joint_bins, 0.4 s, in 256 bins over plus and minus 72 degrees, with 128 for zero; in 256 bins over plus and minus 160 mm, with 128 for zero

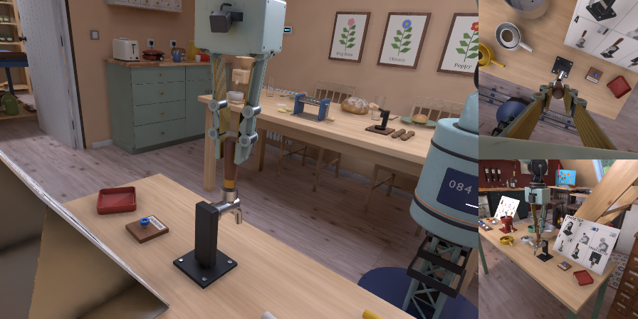R joints 21 42 88 0 50 144, 830 -310 235, 0 0 -100, 25 -97 0, 27. Torso joints 156. Camera 1210 48 421, -69 -62 -37, -68 73 7

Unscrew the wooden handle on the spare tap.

128 128 128 128 128 68 2 128
